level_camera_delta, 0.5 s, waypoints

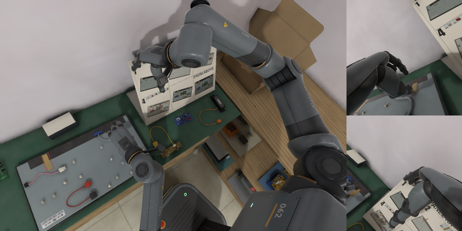R 5 458 353, 0 100 0, -74 0 68, 96, tips 17 -13 122, 29 106 124, 6 107 125, -18 107 121. L -95 673 244, -34 79 50, 60 60 -53, 17, tips 17 -23 124, 25 -68 125, 6 -44 75, -13 -40 67. Base. Camera 733, 16 89 43, 98 -18 0

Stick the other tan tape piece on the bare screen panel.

R500500500 L494505507500500500501t500500499i500500500m500500500r500500500
